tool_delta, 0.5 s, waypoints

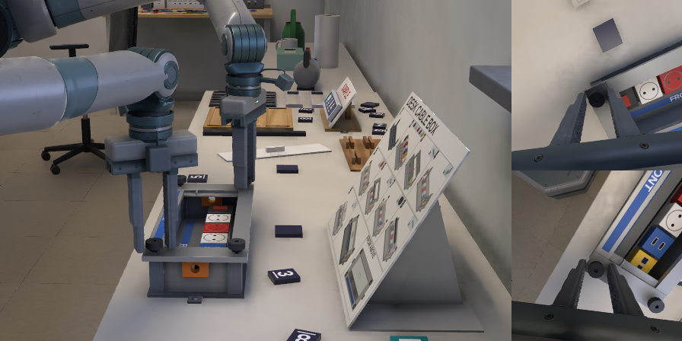R -152 445 1134, 0 100 0, 92 0 39, 37. L -19 445 1466, 0 100 0, -31 0 -95, 37. Base. Camera 533, 0 28 96, 100 0 0

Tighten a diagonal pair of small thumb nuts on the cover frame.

R500500500500500352500 L500500500500500352500 B500500500
